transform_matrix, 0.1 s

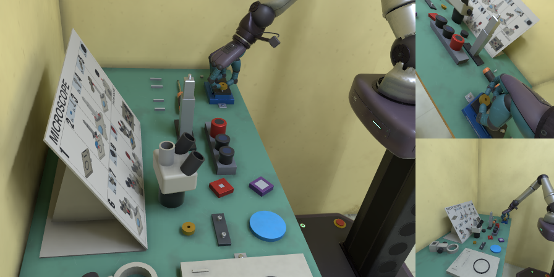R 457 -236 49, 2 1 -100, 91 41 2, 12, tips 18 28 107, 17 64 108, 7 45 63, -11 43 56, -22 42 51. Base. Camera 727 803 637, -19 -79 -59, -98 16 10
matrix: -0.411 0.911 0.017 0.457 0.912 0.411 0.006 -0.236 -0.002 0.018 -1.000 0.049; gripper: 0.012; thumb: 0.018 0.028 0.107; index: 0.017 0.064 0.108; middle: 0.007 0.045 0.063; ring: -0.011 0.043 0.056; little: -0.022 0.042 0.051
base: 0.000 0.000 0.000

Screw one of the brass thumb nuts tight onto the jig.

matrix: -0.392 0.920 0.017 0.457 0.920 0.392 0.007 -0.235 0.000 0.018 -1.000 0.045; gripper: 0.000; thumb: 0.018 0.034 0.104; index: 0.019 0.057 0.105; little: -0.021 0.041 0.052
